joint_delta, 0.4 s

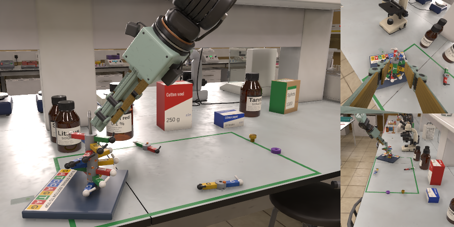R joints 15 41 102 93 -24 -69, 922 -375 1112, 41 -53 -74, -75 -66 6, 49. Torso joints 219. Base. Camera 1090 321 1296, -41 -88 -24, -91 42 1

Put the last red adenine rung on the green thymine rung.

R541475560451494545500 B500500500
